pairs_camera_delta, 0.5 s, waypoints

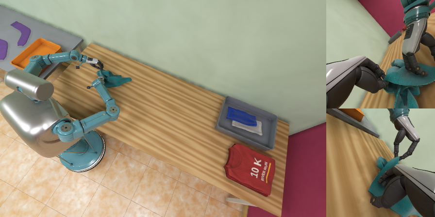R -544 -209 1467, -9 40 91, -10 -91 39, 44, tips 15 17 124, 21 76 126, 4 76 125. L -555 -361 1459, 35 40 85, -94 18 30, 0, tips 15 -38 124, 23 -52 124, 5 -52 126. Base. Camera 1296, 8 -44 -90

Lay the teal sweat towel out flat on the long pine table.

R: position x=-1 y=+3 z=+12 rotation rx=+0.1 ry=+0.1 rz=+0.1 grip=+1 thumb thumb_x=+0 thumb_y=+0 thumb_z=+0 index index_x=+0 index_y=+1 index_z=+0 middle middle_x=+0 middle_y=+0 middle_z=+0 | L: position x=+1 y=-1 z=+0 rotation rx=+0.0 ry=-0.1 rz=+0.4 thumb thumb_x=+3 thumb_y=-27 thumb_z=-12 index index_x=-3 index_y=+14 index_z=-7 middle middle_x=+0 middle_y=+11 middle_z=-6 | base forward=+0 left=+0 turn_left=+0.0
